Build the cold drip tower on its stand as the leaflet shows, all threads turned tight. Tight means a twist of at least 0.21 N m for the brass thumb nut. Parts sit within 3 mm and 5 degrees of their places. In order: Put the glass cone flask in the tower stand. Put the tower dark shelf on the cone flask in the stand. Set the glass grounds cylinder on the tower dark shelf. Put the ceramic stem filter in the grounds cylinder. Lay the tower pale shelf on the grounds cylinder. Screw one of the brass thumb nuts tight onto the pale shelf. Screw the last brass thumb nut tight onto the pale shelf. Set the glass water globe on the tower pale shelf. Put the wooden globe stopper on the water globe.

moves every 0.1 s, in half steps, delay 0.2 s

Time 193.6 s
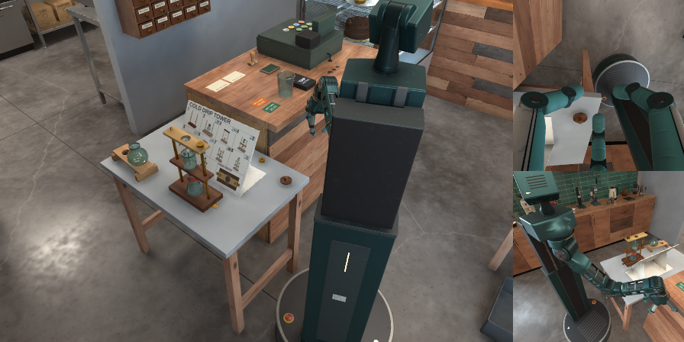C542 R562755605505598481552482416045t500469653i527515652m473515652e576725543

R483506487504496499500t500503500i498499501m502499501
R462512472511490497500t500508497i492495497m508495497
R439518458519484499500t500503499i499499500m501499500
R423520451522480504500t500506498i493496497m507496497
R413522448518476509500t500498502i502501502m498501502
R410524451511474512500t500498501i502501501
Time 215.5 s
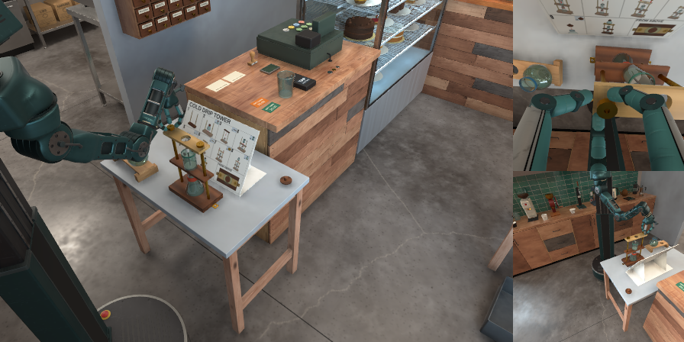C542 R409715565500600499540499408029t500481651i519511652m477514653e394691497

R481500465i495497498
R493502465i490494497m497502501
R512502481i487492496m494503502
R524500490i486492495
R523500486i489494495m496502501
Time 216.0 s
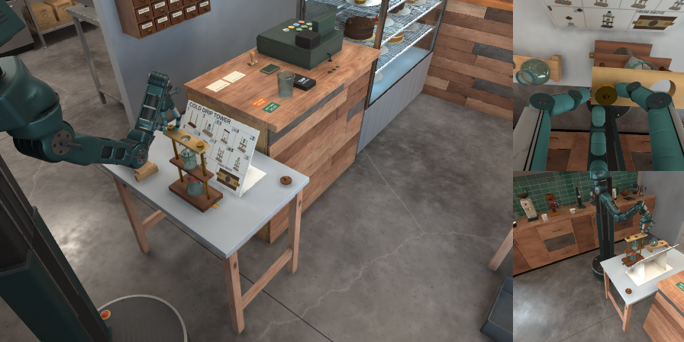C542 R406715559501600500540500408029t500478652i528516654m487508649e392696493

R529500487i492495496m498501501
R540502499
R537502511t500508497i498499499
R516504517t500512496i503502502
R502502521t500513496i506503503
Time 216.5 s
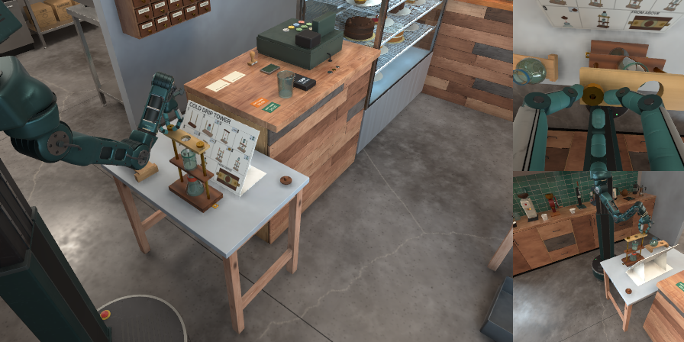C542 R411715558500600500541500409029t500469654i514508649m481511652e395695493

R500500527t500510497
R496498530t500507498
R480500534m506496498
R470502525t500497501i501501500m511494496
R474504503t500494502m515492495
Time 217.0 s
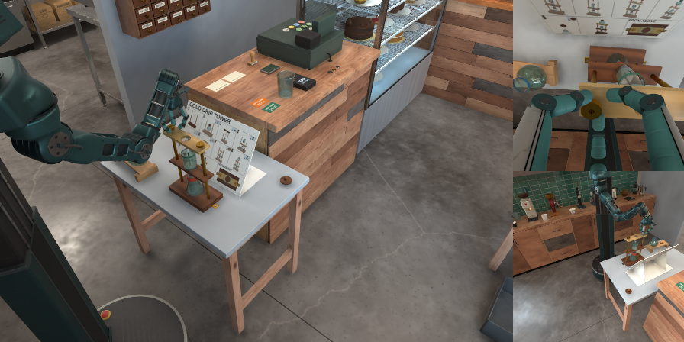C542 R414715563500600499540499408030t500483650i519511652m472516654e396691496

R479502486m514492495
R478500483m512493496
R477498479m508495497
R481500465i495497499
R493502465i490494497m497502501
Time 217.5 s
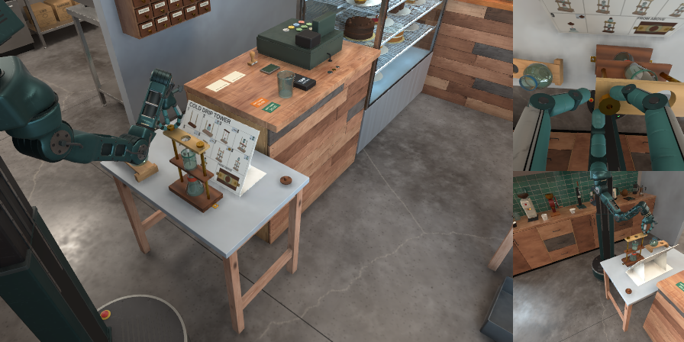C542 R407715564501600500540500408029t500478652i524514653m483510651e392693496

R512502481i487492496m494503502
R524500490i486492496m494504503
R523500486i489494496
R529500487i492495497
R538502498t500505498
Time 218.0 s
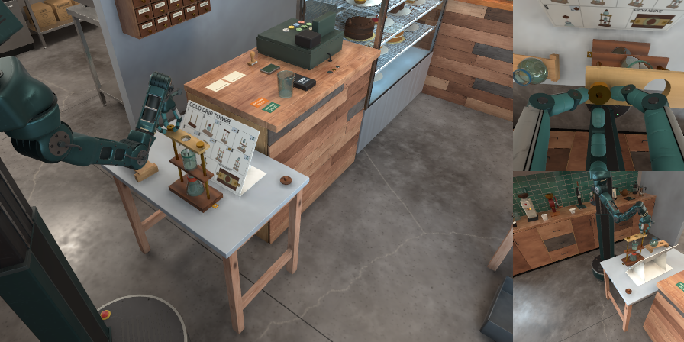C542 R408715558500600500540500408028t500476652i521512652m483510651e393696493

R535504510t500509497i498499499
R516504517t500512497i504502502
R502502521t500513496i506503502
R503500526t500510497
R496500530t500507497m502499499
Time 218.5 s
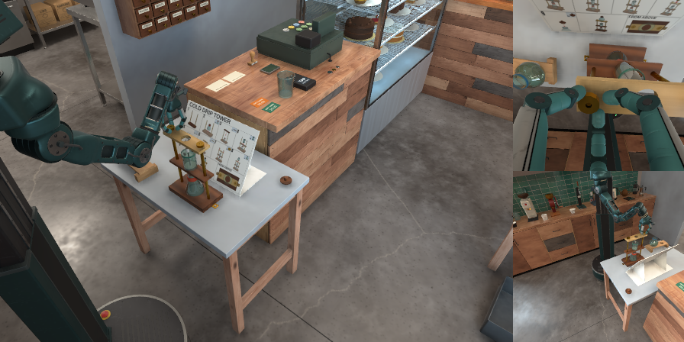C542 R413716560500600500540500409026t500474653i514508650m481511652e396694494

R480500534m506497497
R470502525t500497501m510494496
R474504503t500495502m514492495
R479502486t500494502m514492495
R477500485m511493496
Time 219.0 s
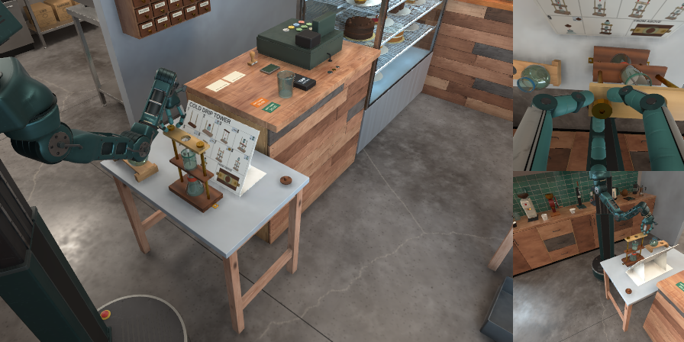C542 R410715565500600499540499409030t500484649i519511652m472516654e394691497

R477500479i499499500m508495497
R481500465
R495502467i491495497m498501501
R517502492i487493496m495503503
R528500512i487492495m494504503
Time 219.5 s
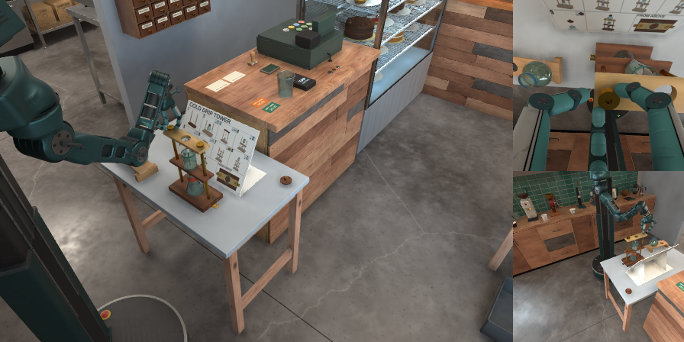C542 R406715561501600500540500408031t500478651i529517655m487508649e392695494

Ri489494496
hold
hold
hold
R494500492
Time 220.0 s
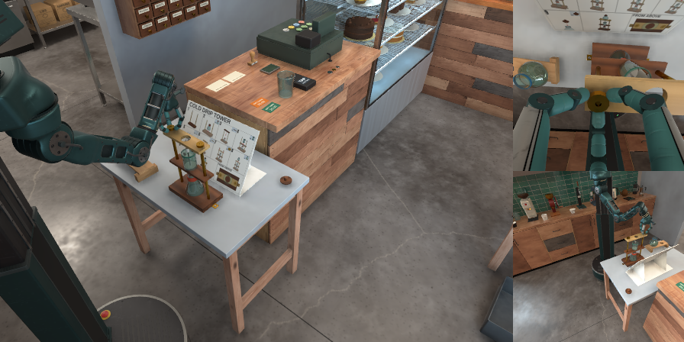C542 R410716561500600500540499408027t500477651i518510651m481511652e394694494

R492500483i496498499
R498500477i497498499
R510502474
R523502484t500505499i498499499
R532502499t500510498i501501501
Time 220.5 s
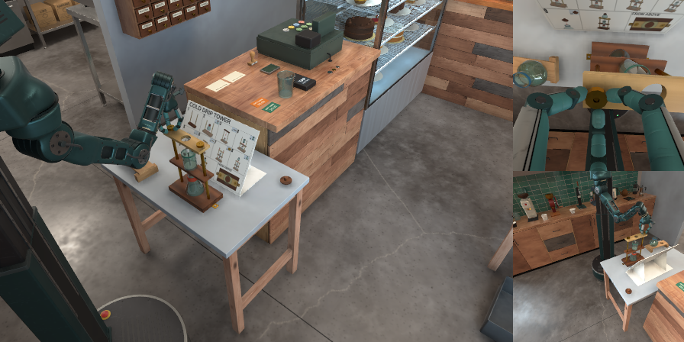C542 R410715559500600500540500408029t500473653i517510651m481511652e394695493

R521504512t500513497i504502502
R505506520t500515496
R502502523t500512496i503502501
R502500528t500509496i502501500
R489500530t500505497
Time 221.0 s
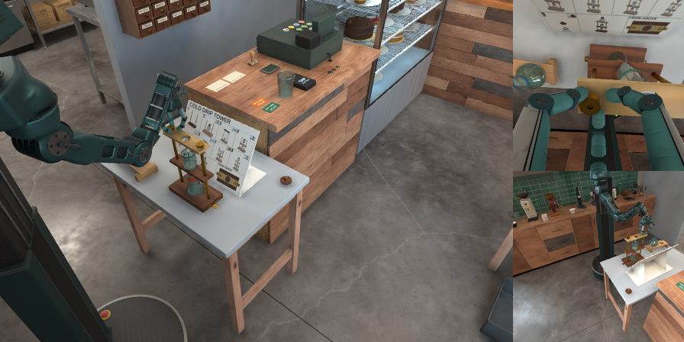C542 R413716561500600500540500408028t500477653i518510652m479512652e396693494

R473502530t500499500m509495497
R471504514t500494502m513492496
R479504492t500493503m515491495
R480502484m513492495
R476498483m510494496
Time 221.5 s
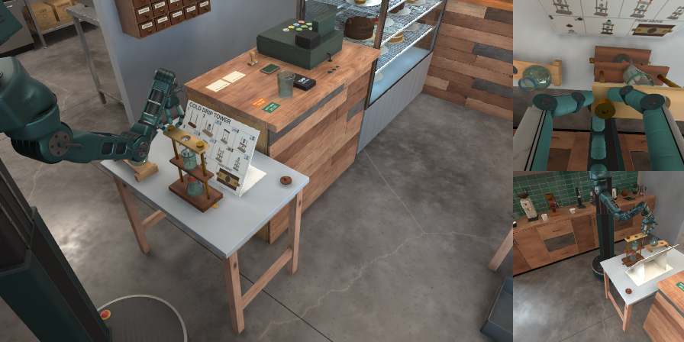C542 R409716565500600499540499408030t500483650i520511652m474515654e394691497

R479500473i497498499
R486502463i492496498m501500500
R502502471i488493496m495503502
R518502487i486492496m494504503
R524500488i488493495
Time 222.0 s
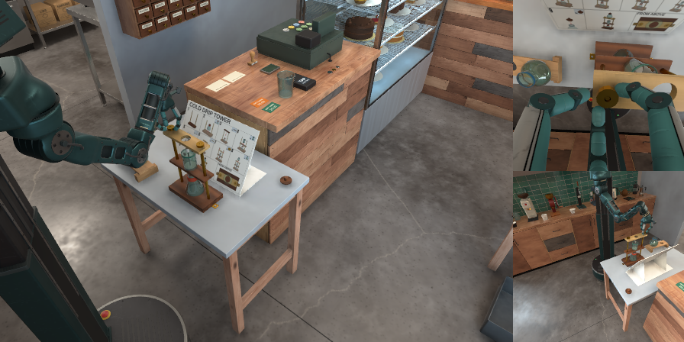C542 R406716560501600500540500408030t500478652i529517655m488507649e392696494

R525500484i491495496m497502501
R533502493t500503499i493496497
R540502505t500507497
R527504514t500511496i503501501
R507504519t500513495i505503502
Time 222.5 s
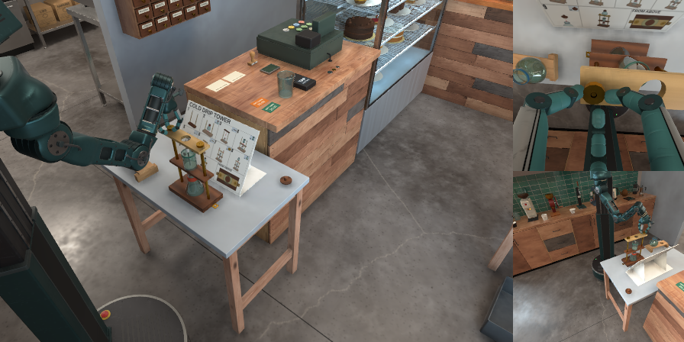C542 R410715558500600500541500409029t500470654i515508650m481511652e395696492

R499500525t500511496i506504502
R500498527t500508497i504502502
R489500532t500505499
R472502532t500499501m508495498
R469504514t500495502m513493496
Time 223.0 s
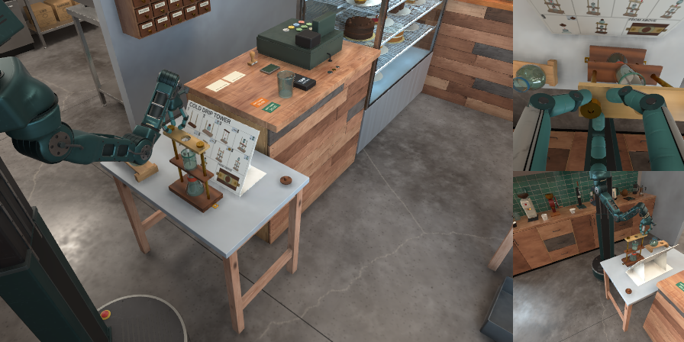C542 R414716562500600499540499408030t500482650i518511651m474515654e396691496

R477504491m515491495
R480500484m513492495
R477498485
R479500473m507496498
R486502461i493496498m502499500
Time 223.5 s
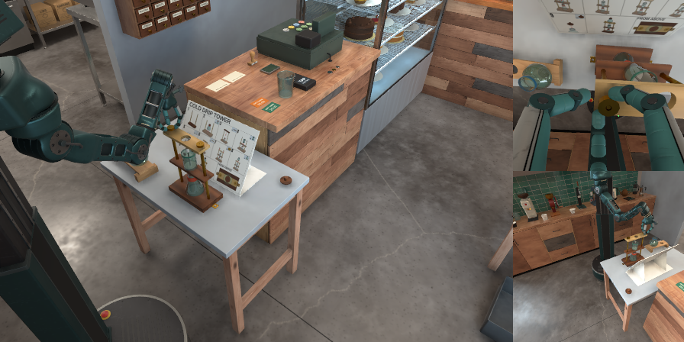C542 R408716564501600500540500408029t500479651i523513653m482511651e393693496

R503502470i488493496m496503502
R518502487i486492495m494504502
R524500490i488493495
R525500484i491495496
R533502493m498501501
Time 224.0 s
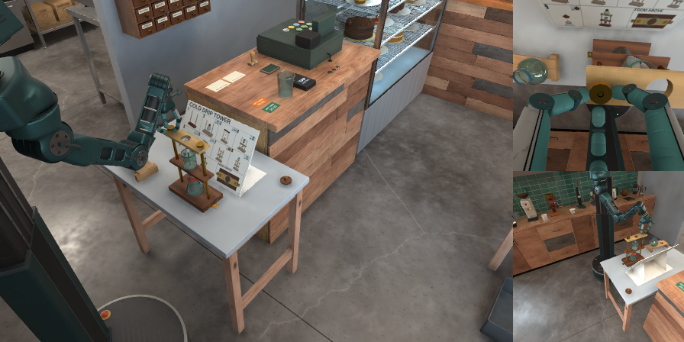C542 R408716558500600500540500408027t500478651i522513653m484509651e393696493

R540502505
R529504515t500505498i502501501
R509504519t500509497i499500500m505497498
R499502525t500505499i507504503m498501500
R500498529t500503500
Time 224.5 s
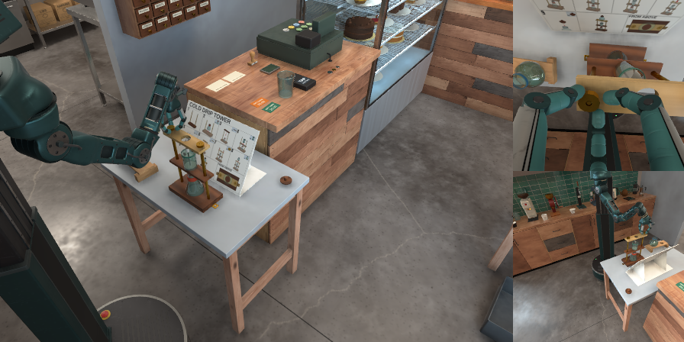C542 R413716560500600500541500409028t500471653i514508649m481511652e396694493

R486500533
R472502533t500499501m505497499
R469502514m510494498
R478502490m512493497
R478500481m511494497
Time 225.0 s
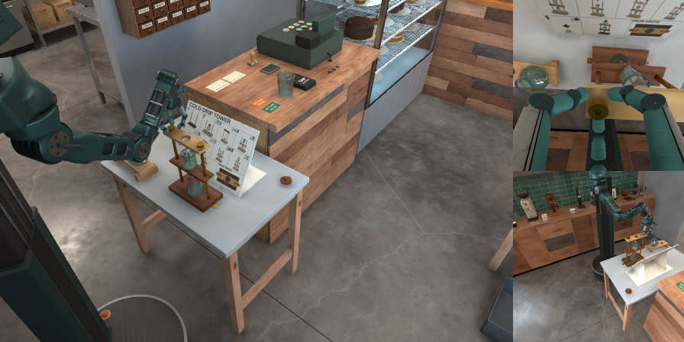C542 R411716565500600499540499409037t500477652i520512652m470517654e395691497

R478498483
R479500473m500500499
R488502463m497502501
R507502481i490494497
R526502505i488493497
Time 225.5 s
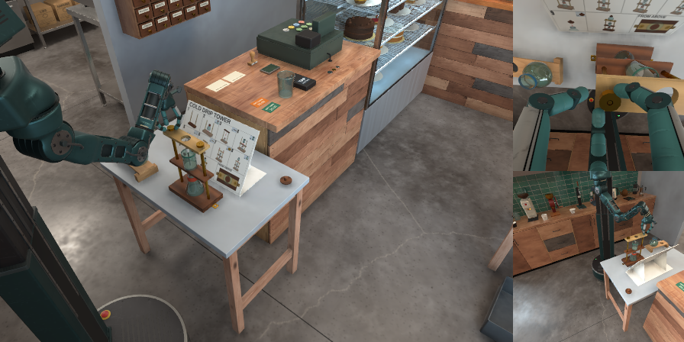C542 R406716562501600500540500408035t500476653i529517654m483510651e392695495

R525500514i489494497
hold
Ri495497498
Ri497498499
Ri498499499
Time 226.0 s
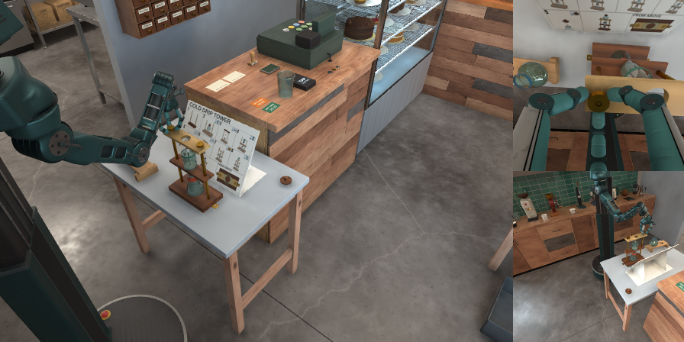C542 R410716561500600500540500408029t500476653i519511652m480512652e394694494

R494498492i499499500
R492498483
R498500477i499500500
R511500476i500500499
R527502487
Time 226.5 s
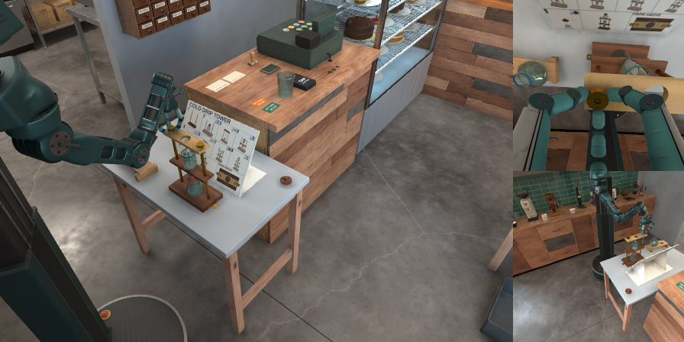C542 R409716560500600500540500408030t500475653i519511652m479512652e394695493

R537502502t500507498i502501500
R525502515t500510497i503502501
R504502522t500512496
R499502527t500510496
R502500528t500507497
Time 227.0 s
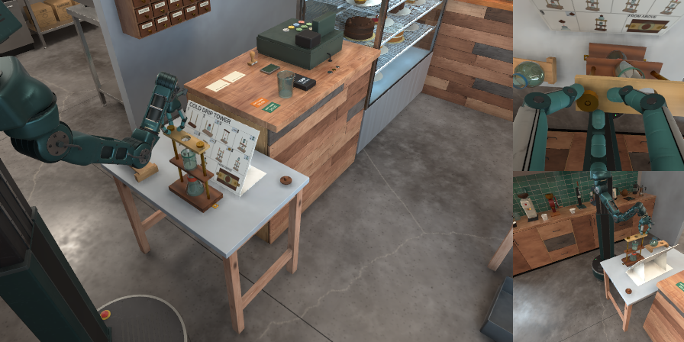C542 R413716559500600500540500409034t500471654i520511652m479512652e396694493

R489498532t500501500
R475500530t500497502m507496498
R473504513t500495502m511494497
R480504490m512493496
R480500482m511494496
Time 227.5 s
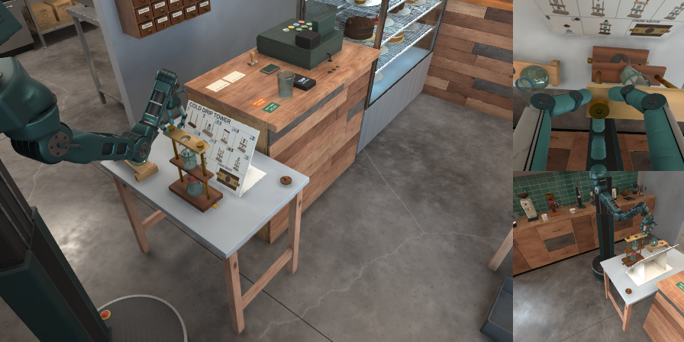C542 R411716565500600499540499409036t500479651i521512652m471517655e395691497

R475498485
R478500475m502499499
R487500465i493496498m497502501
R504502472i489494497m496503502
R520502489i487493497
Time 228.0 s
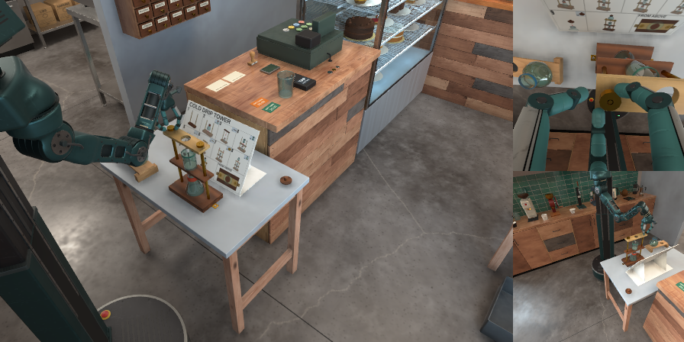C542 R406716562501600500540500408035t500476652i530517655m484510650e392695495

R526500491i489493496
R525500484i492495497
R533500493
R538502505i501501501
R525502515t500509498i505503502
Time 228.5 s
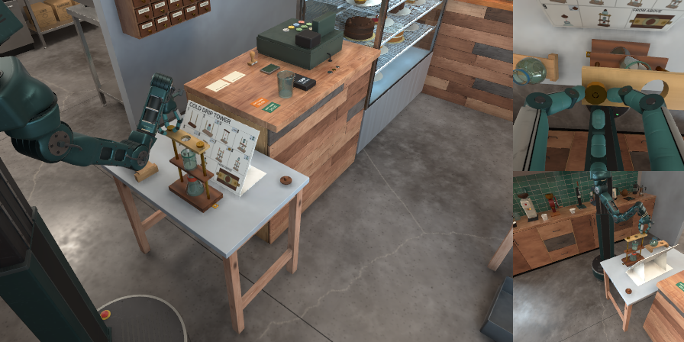C542 R409716558500600500541500409032t500471654i517510651m480512652e394696492

R507502521t500511497
R499500525t500510497
R500500529
R487500532t500502500
R473500530t500497501m507496498
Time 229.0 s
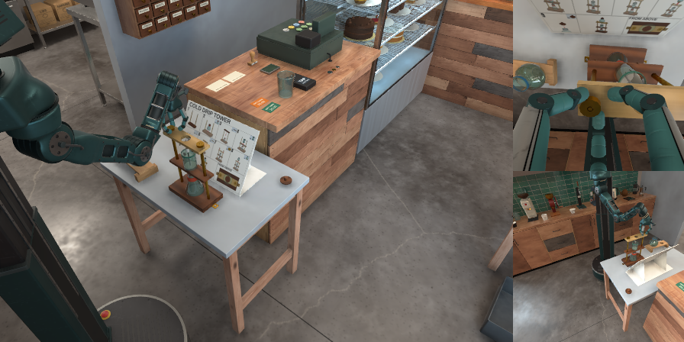C542 R414716561500600499540499408032t500478652i520512652m477513653e396693495

R471504513t500496501m511494497
R479504492m512493496
R480500484m511494496
R475498485
R479500473m503498499
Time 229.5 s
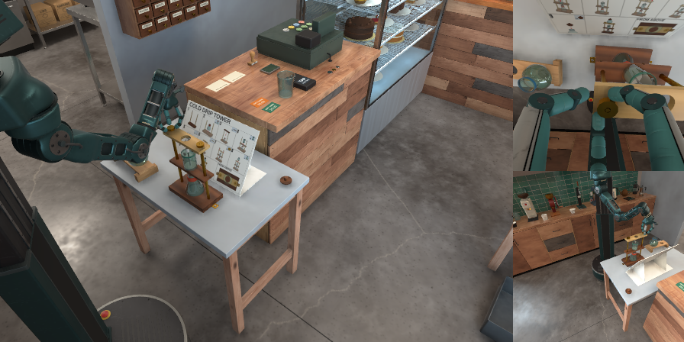C542 R408716565500600499540499408032t500477652i521512652m477513653e393692496

R486502463m497502501
R504502472i490494497
R520502487i488493497m496502502
R526502489i489494496
R525500484i492496497
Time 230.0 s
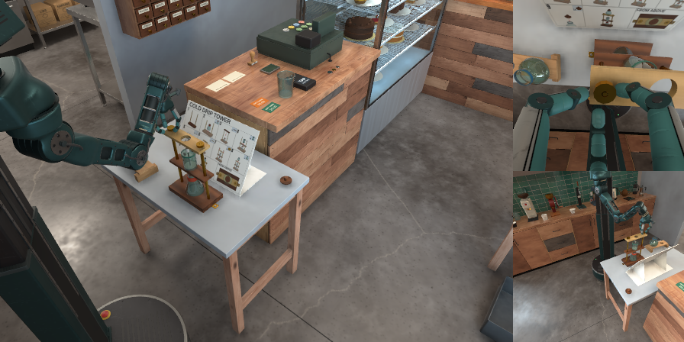C542 R406716559501600500540500408034t500476652i527516654m481511651e392696493

R533500493t500502500
R538502505i502501501
R525502515t500509498i504503502
R505504520t500511497i505503502
R499502525t500509497
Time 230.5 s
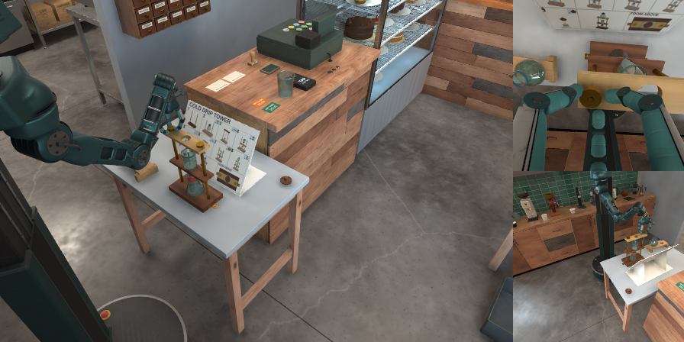C542 R412716559500600500541500409033t500468654i516509650m479512653e396695493

R500498529t500506498
R487500532t500502499
R472502532t500497501m506496498
R471502513m511494496
R477502491m513493496
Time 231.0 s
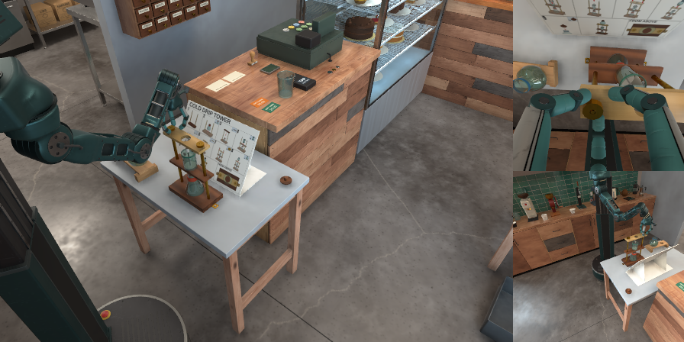C542 R413716563500600499540499408035t500480651i521512652m470517655e396691496

R478502483t500498501m511494496
R475498485m508496497
R479500473m502499499
R488502463i493496498m497502501
R508502479i489494497m495503502
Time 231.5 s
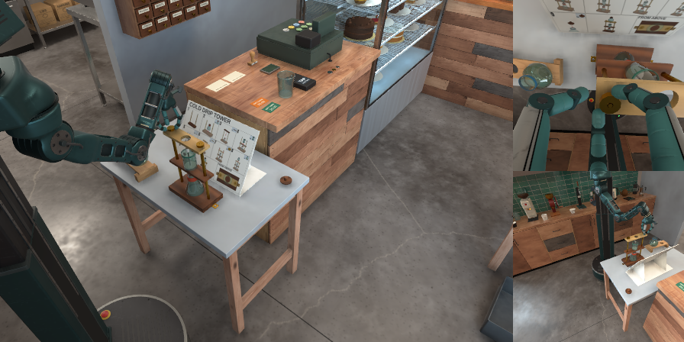C542 R407716564501600500540500408033t500476653i527515654m483510651e392694495

R526502503i487493497
R523502513i488493496
hold
Ri497498499
R500498500
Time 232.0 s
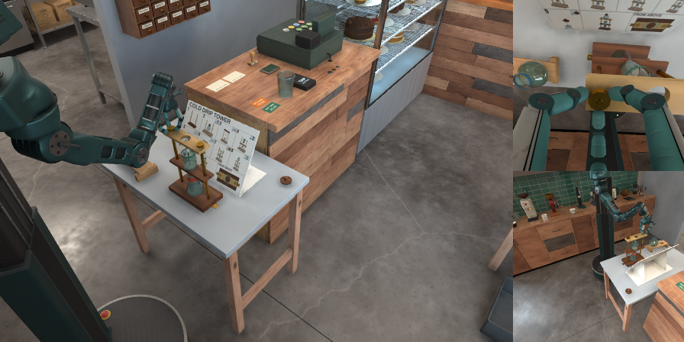C542 R409716561500600500540500408031t500476653i520511652m479512652e394694494

R499498498i499500500
R494498492
R492500483i500500499
R500500477
R514500475i500500499
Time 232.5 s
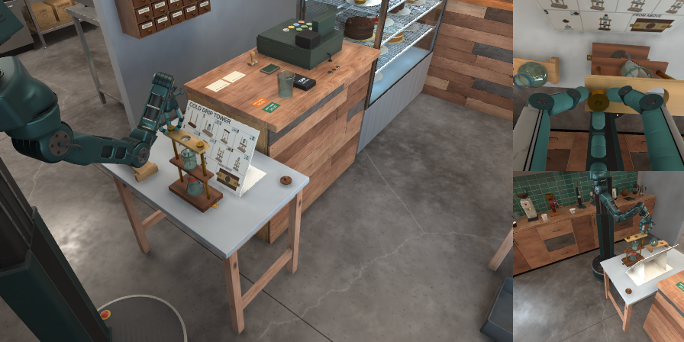C542 R409716560500600500540500408030t500476653i519511652m479512652e394695494

R526500489i501500500
R534502504t500507497i502501501
R524502517t500510497
R508502523t500512496
R503502526t500511497
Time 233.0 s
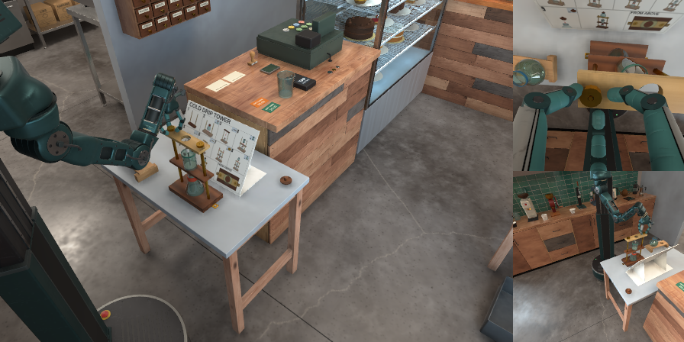C542 R411716558500600500541500409036t500468655i520511651m479512652e395695493

R504500528t500507498
R489498530t500500501
R473500530t500496501m508496498
R471502514m511494497
R477502493t500497501m514492497
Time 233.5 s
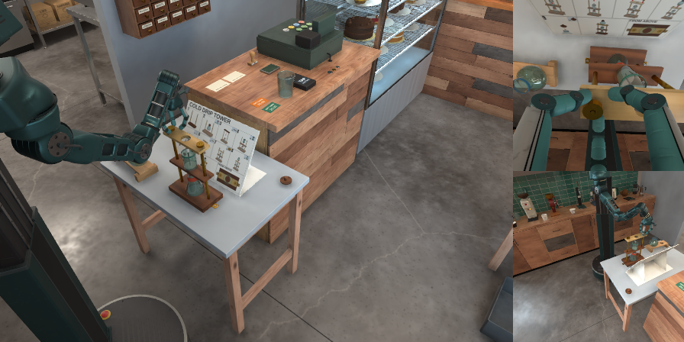C542 R413716563500600499540499408035t500481651i520512652m471517654e396691496

R478502483m511494497
R475498485m507496498
R479500473m501499500
R488502461i494496498m497502501
R503502468i490494497m495503501
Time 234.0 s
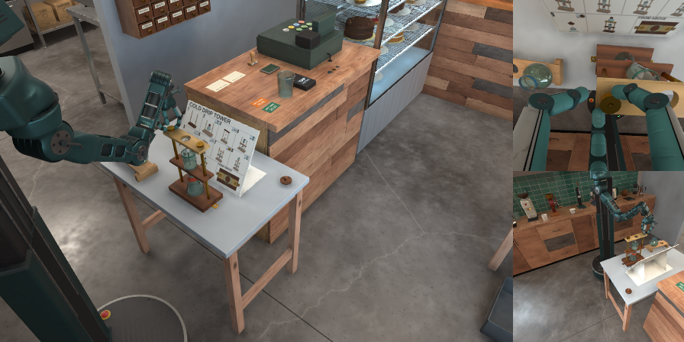C542 R407716564501600501540500408032t500476653i526515654m483510651e392694495

R518502482i487493497
R524502488i489494497
R525502486i492495498
R535502495i495497498
R540502507i499500499
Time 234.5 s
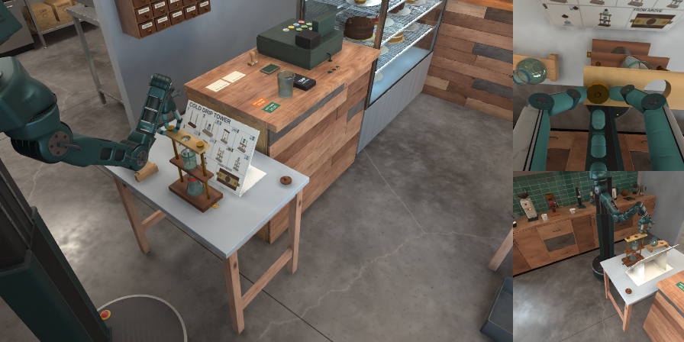C542 R408716558500600500540500409032t500474653i520512652m479512652e393696492

R522502517t500507497i504502501
R494502519500496500500t500510497i505503502
R483502514500468500500t500509497
R486500506500438500500t500506498
R493498502500422500500
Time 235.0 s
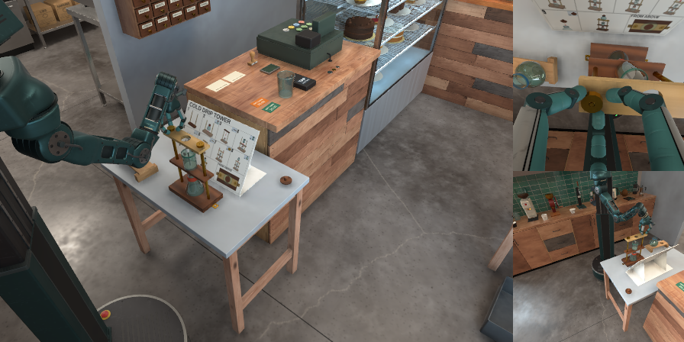C542 R411717560500600500542500409031t500474653i519511652m479512652e395694494

R498500499500422500500i501501500
R502500499500450500500t500501500
Rt500497501
Rt500496501
Rt500496501
